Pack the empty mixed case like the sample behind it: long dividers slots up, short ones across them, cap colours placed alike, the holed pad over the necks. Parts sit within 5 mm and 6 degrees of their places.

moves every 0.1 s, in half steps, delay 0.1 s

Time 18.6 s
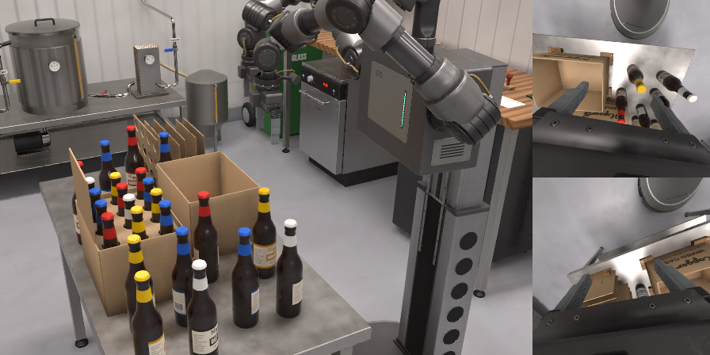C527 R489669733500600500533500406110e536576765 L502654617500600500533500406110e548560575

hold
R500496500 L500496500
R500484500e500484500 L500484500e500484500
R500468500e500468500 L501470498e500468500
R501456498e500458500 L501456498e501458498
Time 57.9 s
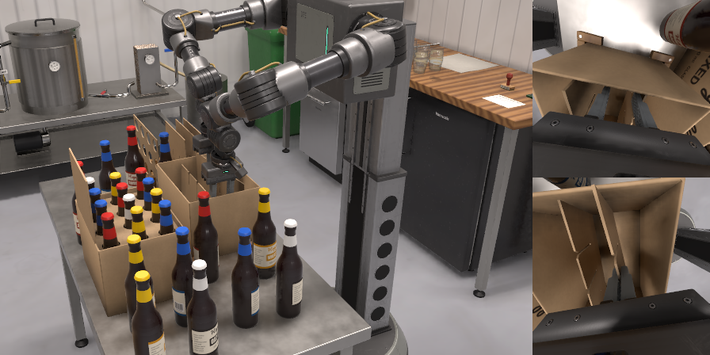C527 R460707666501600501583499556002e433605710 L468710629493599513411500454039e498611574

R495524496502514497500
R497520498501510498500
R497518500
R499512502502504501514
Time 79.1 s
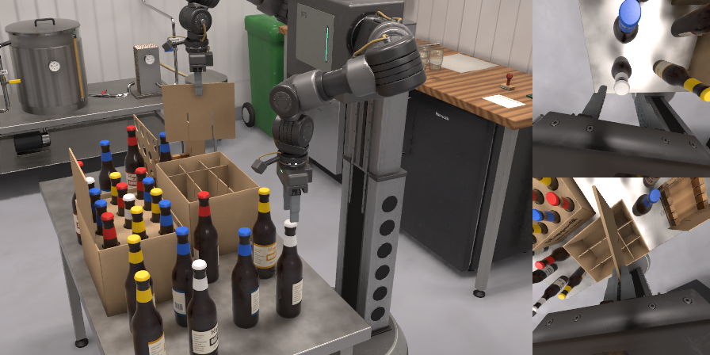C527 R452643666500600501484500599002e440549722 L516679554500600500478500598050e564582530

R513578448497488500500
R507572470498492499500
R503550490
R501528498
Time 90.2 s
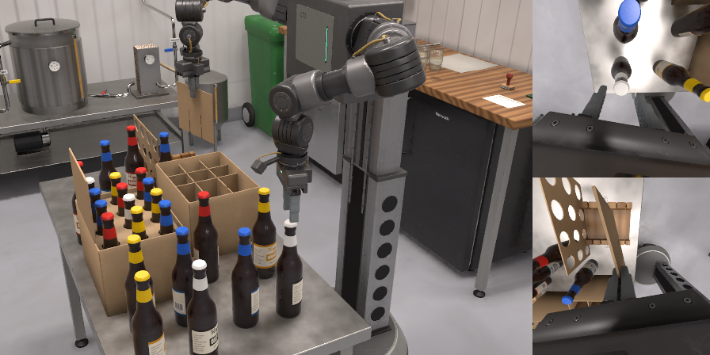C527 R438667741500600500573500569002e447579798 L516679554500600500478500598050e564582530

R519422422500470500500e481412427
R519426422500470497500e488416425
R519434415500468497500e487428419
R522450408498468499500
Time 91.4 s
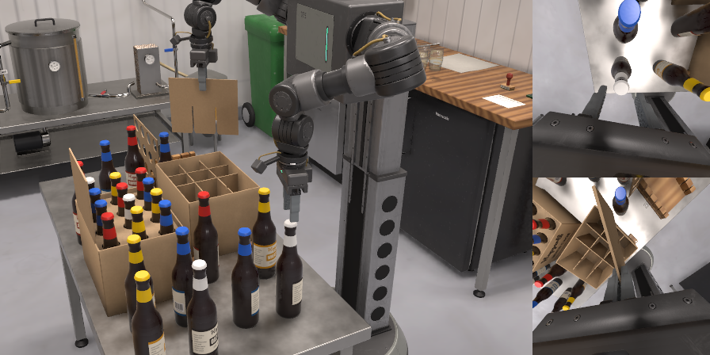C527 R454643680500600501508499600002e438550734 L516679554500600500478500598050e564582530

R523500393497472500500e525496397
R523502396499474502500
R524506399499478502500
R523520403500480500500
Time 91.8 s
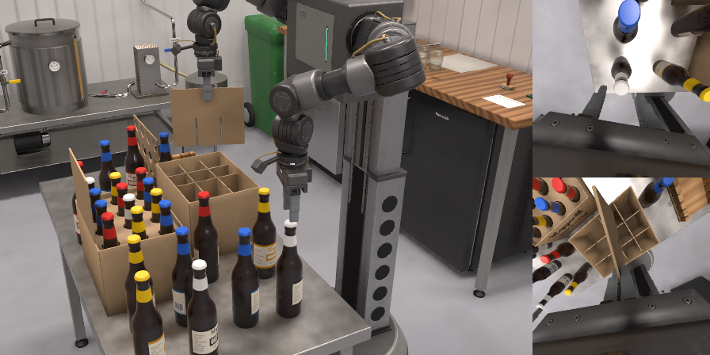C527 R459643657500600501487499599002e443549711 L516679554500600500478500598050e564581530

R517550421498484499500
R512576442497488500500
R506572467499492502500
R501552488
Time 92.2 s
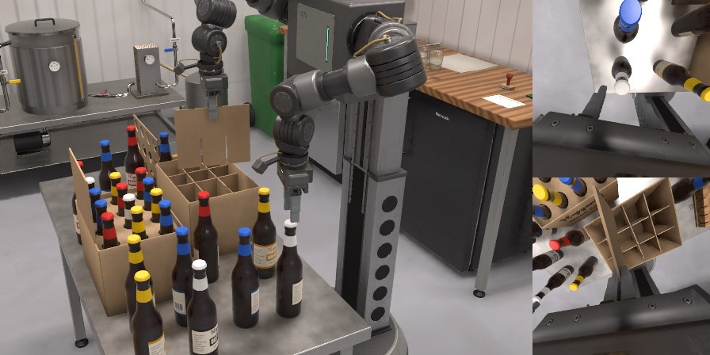C527 R464653639500600501475500597002e447558693 L516679554500600500478500598050e564582530

R500530500
R502514501
R502506501
hold
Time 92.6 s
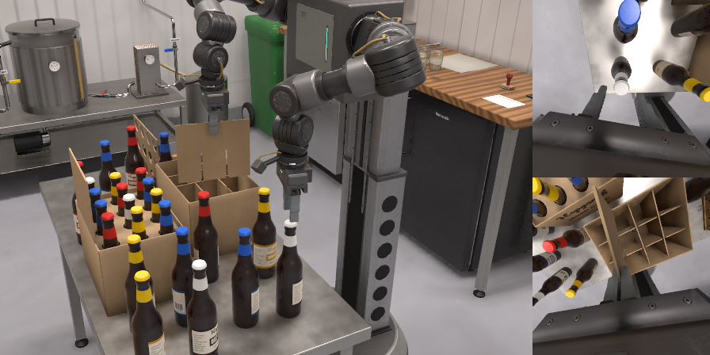C527 R464661637500600500473500596002e447563690 L516679554500600500478500598050e564582530

hold
hold
R499516502498498499500
R499532502498494499500
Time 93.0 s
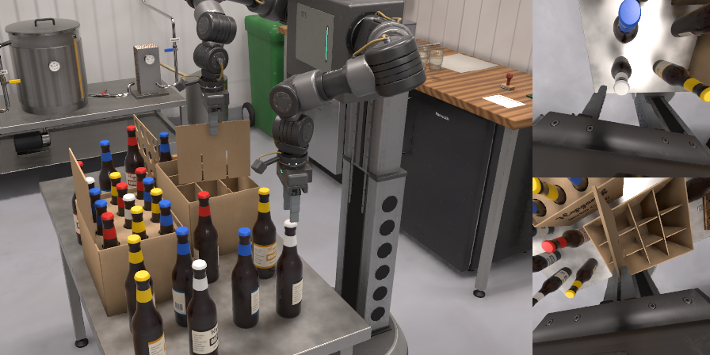C527 R464661637500600500473499596002e447564690 L516679554500600500478500598050e564582530

R500530500500484500500
R500520500500474500500
R500514500500474500500
R500510500500480500500
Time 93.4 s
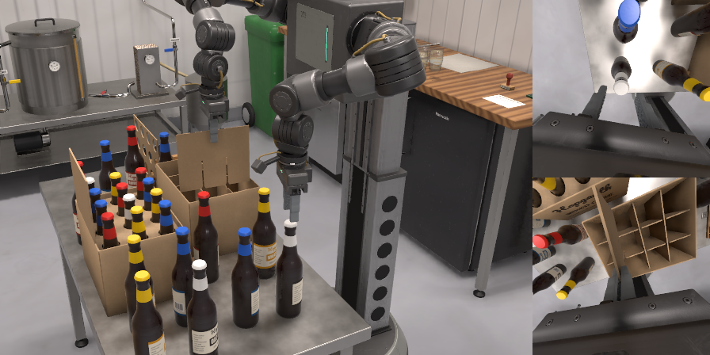C527 R464667637500600500462500593002e447568689 L516679554500600500478500598050e564582530

R500512500499488502500
R499514502
R499516502500500500500
R500514500
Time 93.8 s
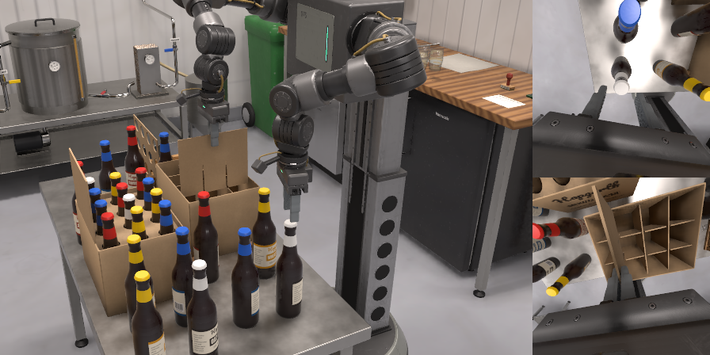C527 R464670637500600500453500588002e447569688 L516679554500600500478500598050e564582530

hold
R502502501
hold
hold
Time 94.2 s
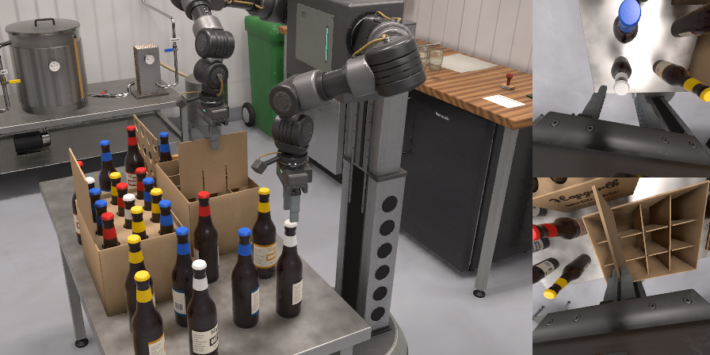C527 R464672637500600500454500589002e447571688 L516679554500600500478500598050e564582530

R500530500 L500512500
R498562499 L500526500
R498576499 L500546500e494538498
R498572499 L498562499
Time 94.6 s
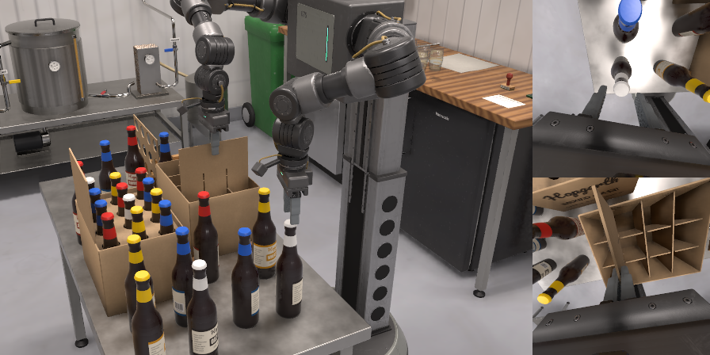C527 R464678637500600500454500589002e446576686 L516682555500600500478500598050e563583530

R500556500 L500568500e492554497
R502538501 L500566500e494552501
R500530503 L502552501e494536501
R500534503 L502534501499500502460
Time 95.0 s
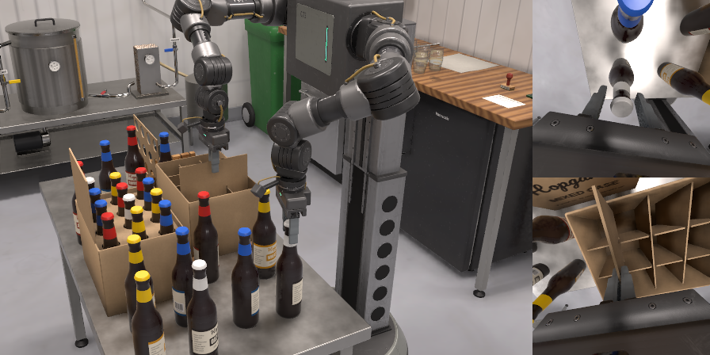C527 R464691637500600500454500589002e446585684 L516696554501600501478500598050e561594530

R500552500 L500516503499500502460
R500574500 L499508502500500500460
R500576500e504576498 L500502500500500500462
R500570500e503574507
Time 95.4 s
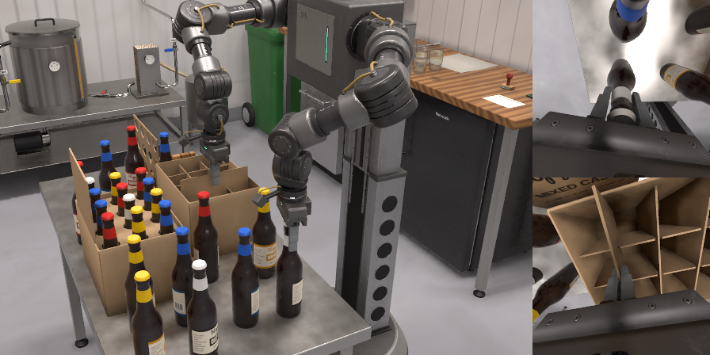C527 R464702637500600500454500589002e447595683 L516700555500600500478500598035e560597530

R500548500e503556507
R500526500500500500514e502536504
hold
L498498499
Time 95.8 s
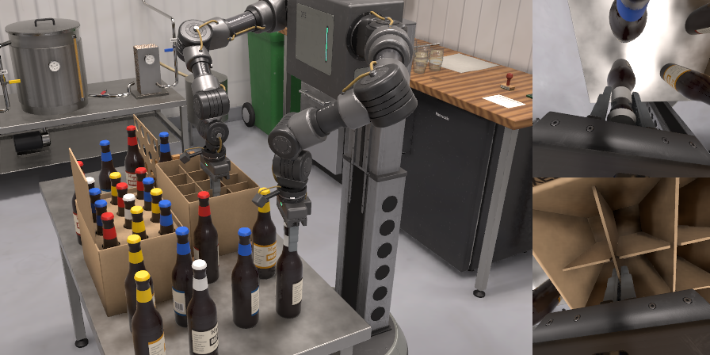C527 R464713637500600500454500589002e448607684 L516700555500600500478500598035e561597530

R500498500 L500480500
R500494500 L500454500
R500478503 L497418500
R502456504499500502534 L499388502
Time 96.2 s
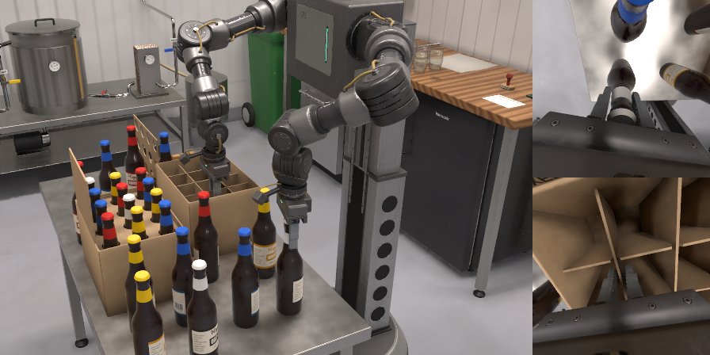C527 R464713637500600500454500589016e447607684 L516697554500600500478500598035e562595530

R499426504 L499376504
R496404505 L501382506e520438502
R480398510 L500384503e517426507
R463404517499500502500 L498384503500502500500e513418512
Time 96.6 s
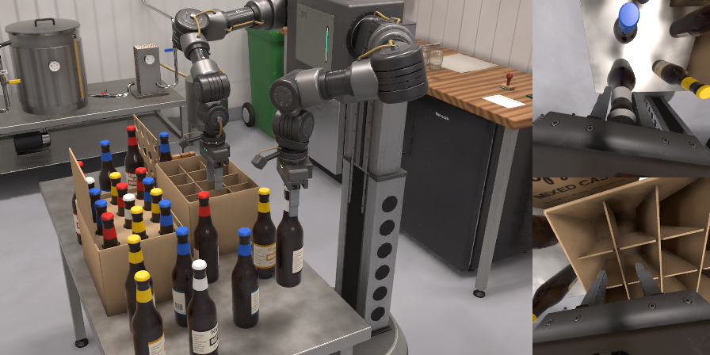C527 R463699637499600499454500589050e445597686 L516673554500600500478500598035e567583530

R446418527498500503500 L489386515e503416517
R430432536498500506500 L483386527500504500500e492410524
R415460542498500506500 L475390538501506498500e484410528
R406482545497500508500 L469396547503508500500e475408538
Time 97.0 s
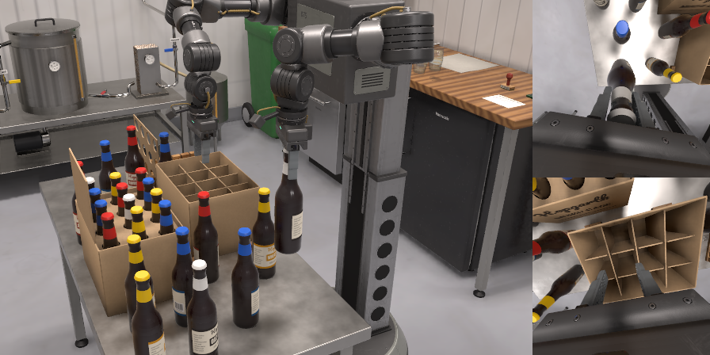C527 R452681642497600498454500589050e439582695 L515650557500600501480499598035e568566533

R402496547495500506500 L461406558502510501500e468416541
R400500546495500506500 L455418566502512501500e455430542
R403500546497500508500 L447444577503514500500e439448540
R403498546497500508500 L440470587504516501500e425462542
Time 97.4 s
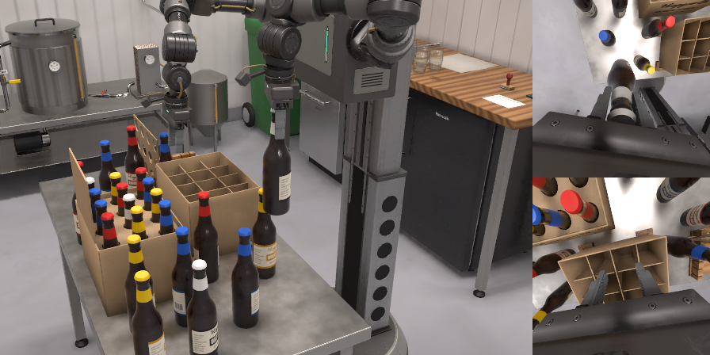C527 R431678652492600495454500589050e434579709 L507631568500600503487497599035e561549541

R403500546496500509500 L438488593504516501500e417474543
R401500545496500509500 L436494595504516501500e414480547
R403500546497500508500 L438496593504516501500e416484551
R406498545495500506500 L438494593504516501500
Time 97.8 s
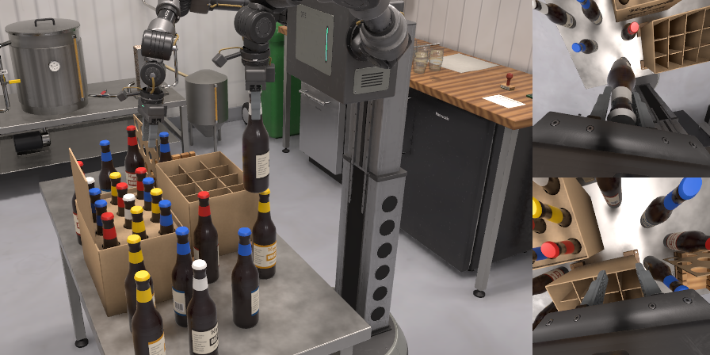C527 R410678661486599493454500589050e430579719 L493628587501600506499494600034e543543550

R406498545494500508500 L439494594504516501500
R406498545496502509500 L440494593504516501500
R410498543497502508500 L439494591504516501500
R417498536497500508500 L439494591506516499500
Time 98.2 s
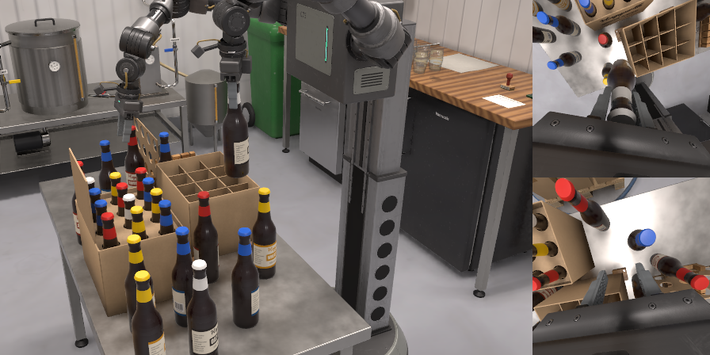C527 R389678671481598490454500589050e429582726 L479628607501600509511491599034e525541562

R444500526 L440494590506516499500
R468500517499500504500e497520508 L442496587504516501500
R484500508e498514506 L452508576504514501500
R494500505499500502500 L462524563504510501500
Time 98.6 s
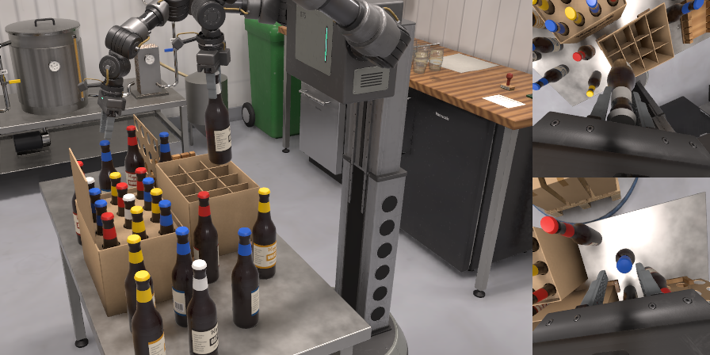C527 R375678676478597489454500589050e428585727 L466628627504599512523487597034e510543578

L470554548504508501500
R501498498 L478578531503506500500
L489572515
L496548505
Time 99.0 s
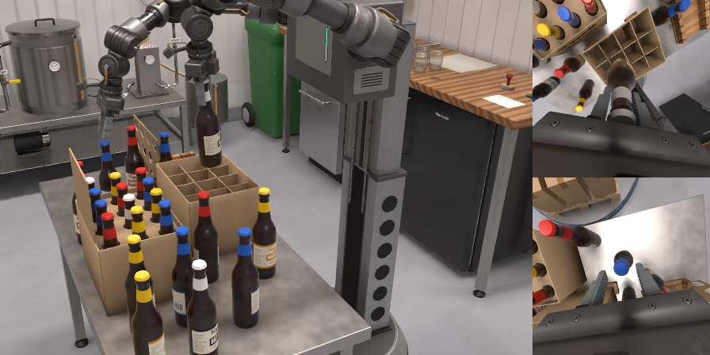C527 R374679677477597488454500589050e428586728 L458639638505599514529485595035e500551587

L502522501
L504508501
hold
hold
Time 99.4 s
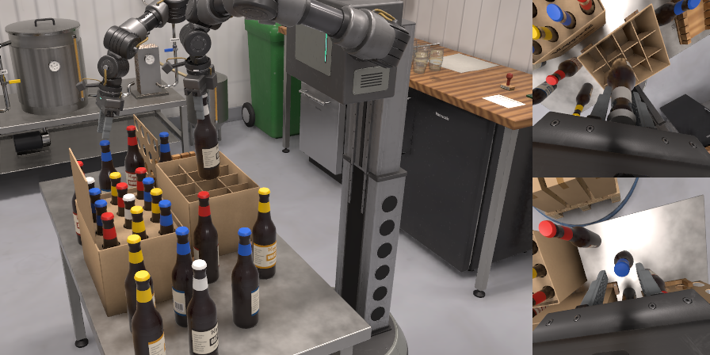C527 R374679677477597488454500589050e428586728 L458647639505599514529485595034e497557588

hold
L500496500
L502498501
L503512502503502500500
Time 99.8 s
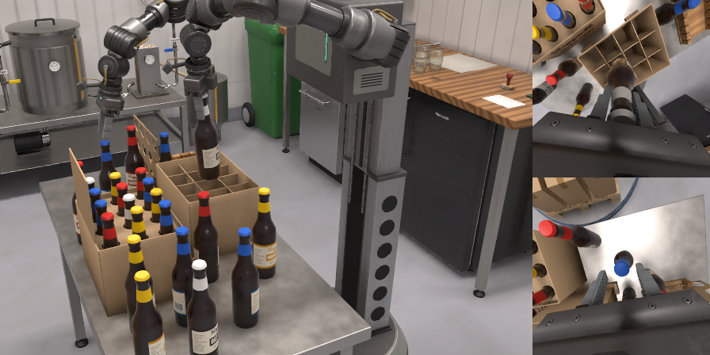C527 R374679677477597488454500589050e428586728 L458648639505599514529485595034e497557588

L503524502
L503528500501500498500
L501520498
L499514494
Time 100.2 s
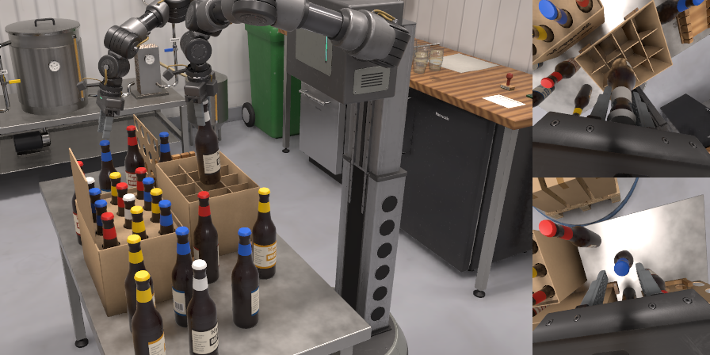C527 R374679677477597488454500589050e428586728 L458653639505599515530485594034e495560587

L499508492
L501506496500500500500
L504510505497500500500
L507522515493500503500e487504528
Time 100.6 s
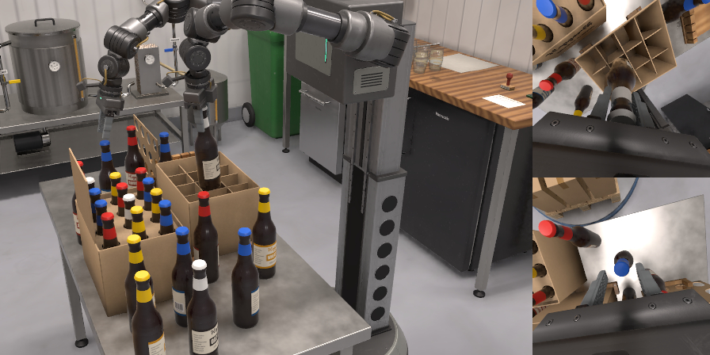C527 R374679677477597488454500589050e428586728 L457656638505599514530485594034e494563587

L510534524488500503500
L510550524488500503500
L507562517492500501500
L506568509496500502500
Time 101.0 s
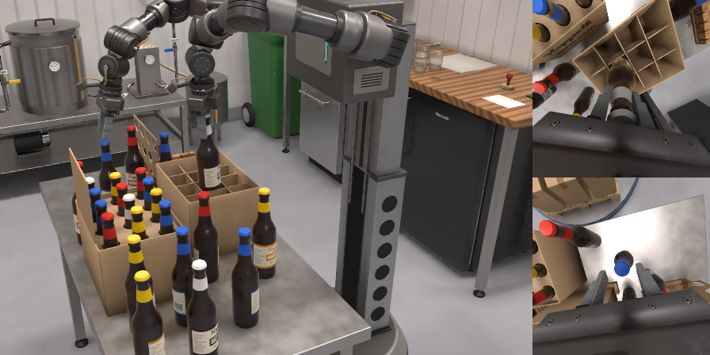C527 R374679677477597488454500589050e428586728 L459665642503600506530493595034e490566594

L503564502
L502538501
L503510500
hold
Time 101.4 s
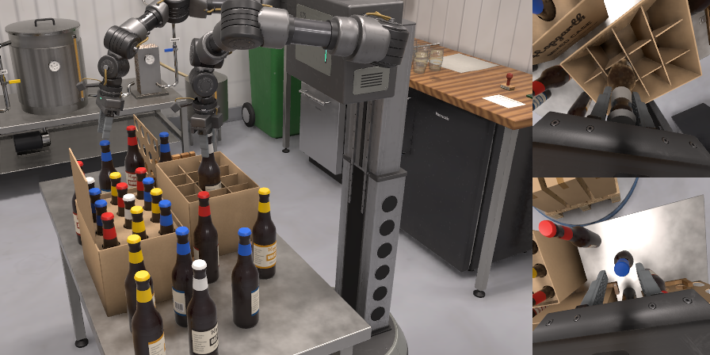C527 R374679677477597488454500589050e428586728 L459679643502600504530495595034e487576597

hold
hold
hold
L502534504497500500500
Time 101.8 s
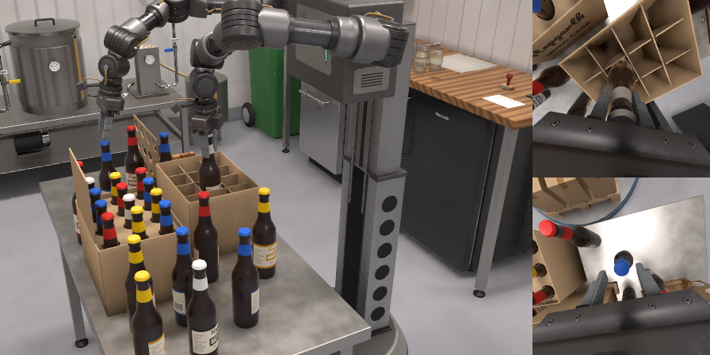C527 R374679677477597488454500589050e428586728 L459679643502600504530496595034e487576597

L504572508
L505584511497500500500
L503572510496500502500
L503548507
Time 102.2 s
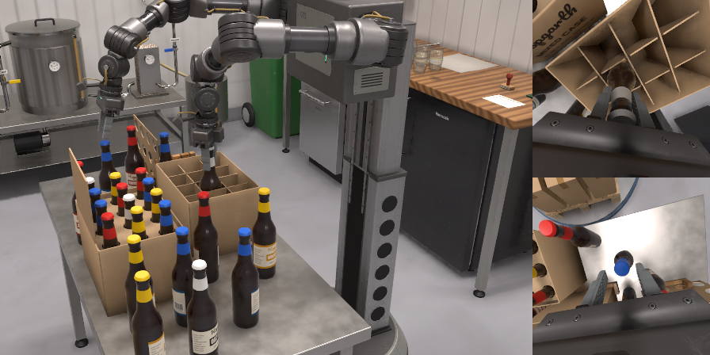C527 R374679677477597488454500589050e428586728 L459692644502600502530498595034e485586601

L503528502500500500516
L503508500500500500500
L504498498
hold
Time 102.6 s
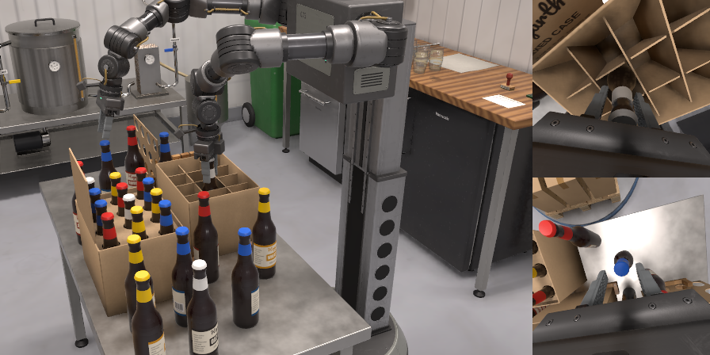C527 R374679677477597488454500589050e428586728 L460700645501600501530499595051e484592603

L500496500e499490502
L500478500
L502452501
L502422501
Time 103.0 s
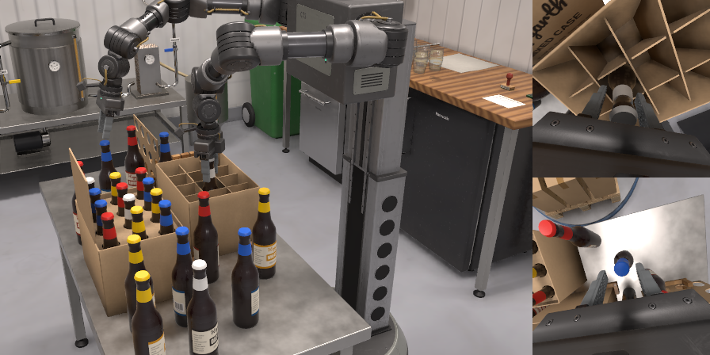C527 R374679677477597488454500589050e428586728 L460697645501600501530499595050e484590603

L502406497
L502420484500496503500
L502448467502490504500
L498474437503482507500
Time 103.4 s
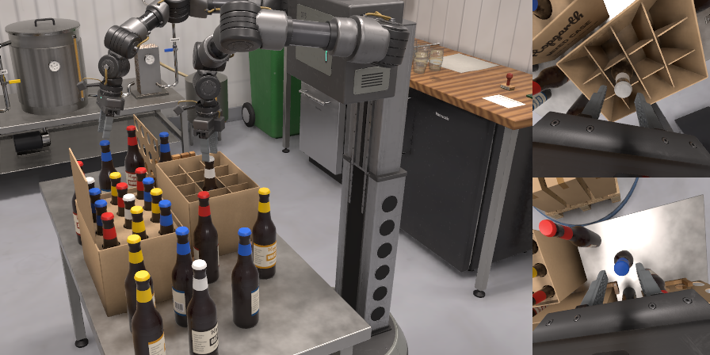C527 R374678677477597488454500589050e428586728 L460680644500600501529500596050e486577599

L498492410502476511500e533486417
L501500392502470514500e541492406
L502500388503468517500e549498402
L502500385501468516500e554502405
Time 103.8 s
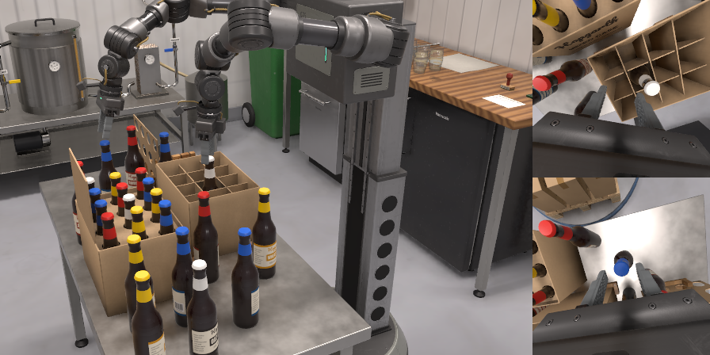C527 R374679677477597488454500589050e428586728 L460677627492600502512499599050e493573583

L501500390498470516500e554500418
L500498391498472516500
L500500401498474513500
L500504428499480509500
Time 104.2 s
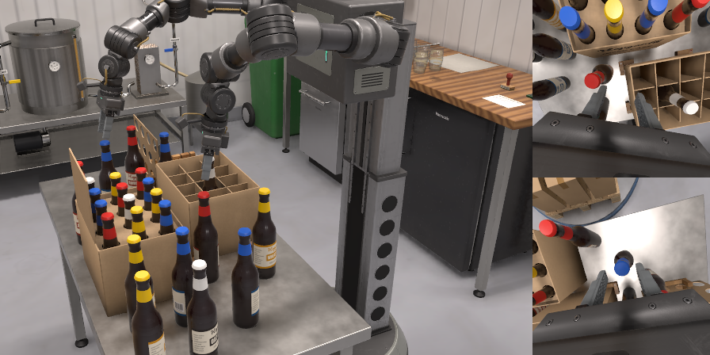C527 R374679677477597488454500589050e428586728 L460677602480598498489499599050e506574564

L502510457498488506500
L500508480498494503500
L499504492499496502500
hold
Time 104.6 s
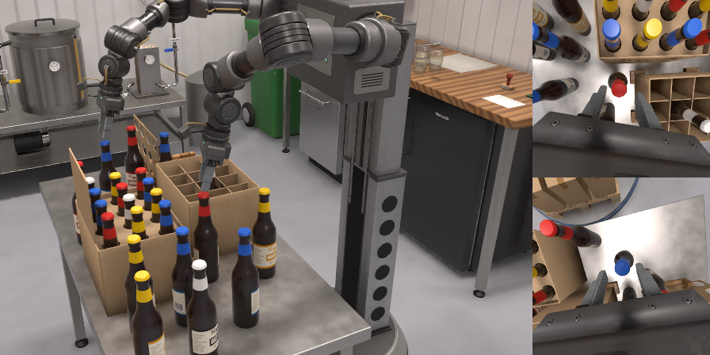C527 R374678677477597488454500589050e428586728 L460678591475597495479499598050e511576557

L501500498
hold
hold
L500518500
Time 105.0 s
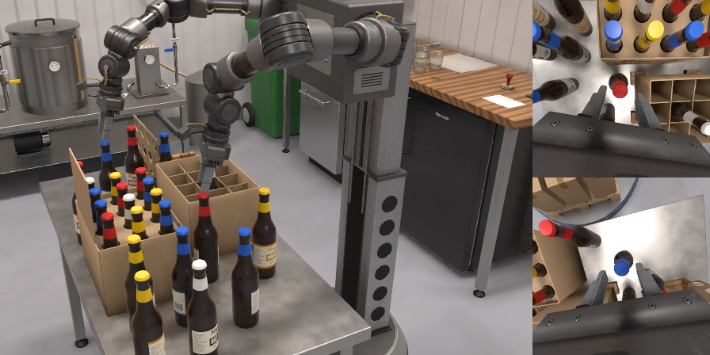C527 R374679677477597488454500589050e428586728 L460678590475597495478500598050e511576557

L499540502
L499568502e495566494
L500584500
L501576498
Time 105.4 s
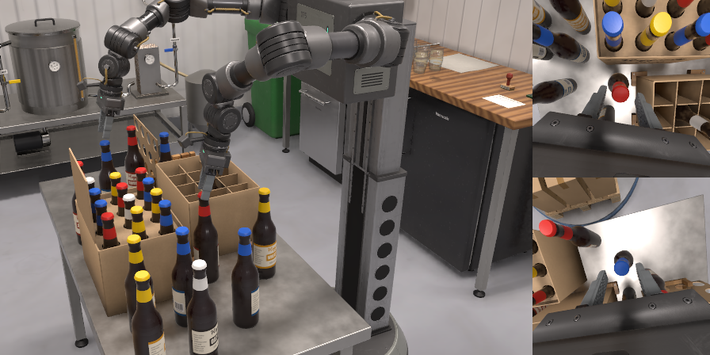C527 R374678677477597488454500589050e428586728 L460686591475597495478500598050e510583556

L501552498
L502526501
hold
hold
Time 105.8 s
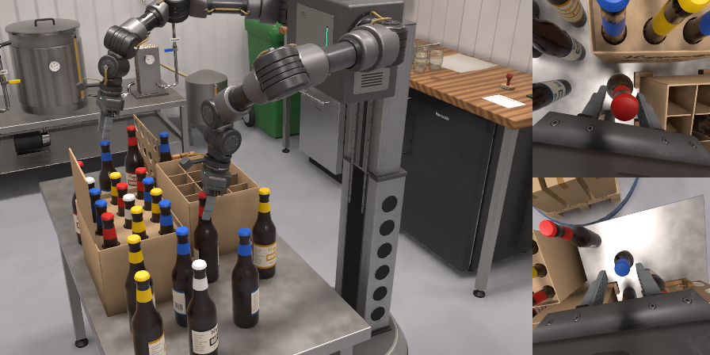C527 R374679677477597488454500589050e428586728 L460699590475597495478500598050e509594557

L500500500500500500460
L500500500500500500460
L500500500500500500460
L500498500500500500465
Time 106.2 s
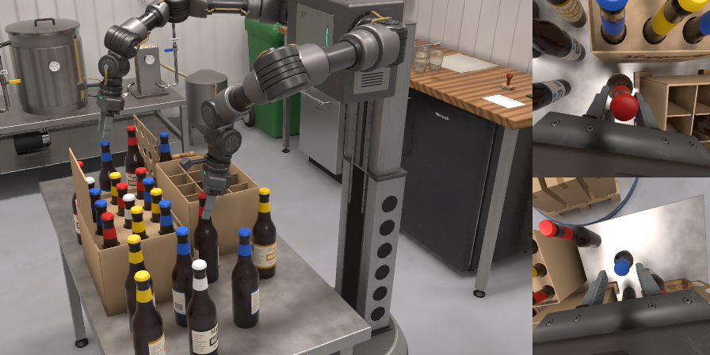C527 R374679677477597488454500589050e428586728 L460699590475597495478500598035e509594557

L500496500
L500478500
L500452500
L499416502
